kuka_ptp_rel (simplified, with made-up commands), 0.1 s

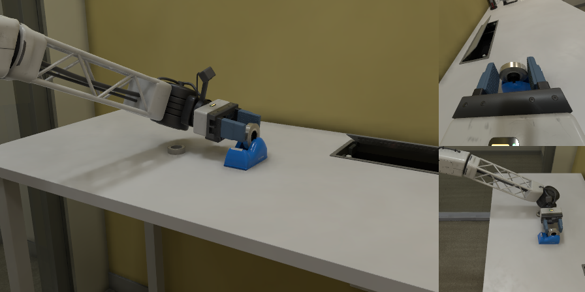R joints -85 75 1 38 -85 82 -64, 309 1257 70, 99 2 -13, 1 -100 -6, 53. Camera 820 379 352, -53 80 -30, 84 55 -2

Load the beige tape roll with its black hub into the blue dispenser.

PTP_REL {A1 0.00, A2 0.11, A3 0.02, A4 -0.06, A5 -0.02, A6 0.00, A7 0.09}
GRIP(41.6)
